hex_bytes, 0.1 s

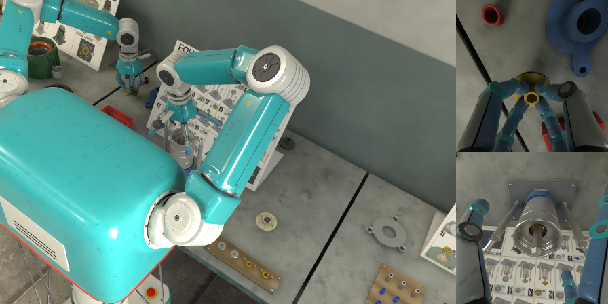R -13 818 805, 14 99 3, -21 0 98, 126, tips 0 -71 123, 96 0 109, 0 71 123, -96 0 109. L -212 957 1132, 1 100 0, 100 -1 -8, 14, tips 0 14 123, 15 0 122, 0 -14 122, -13 0 122. Base. Camera 1004, 9 74 67, 99 -13 0

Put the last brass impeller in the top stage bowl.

7357518117F58197C828380080080080080080080080080080080080073585B7407FB8047D0FFA80080080080080080080080D7FF800800800800800800
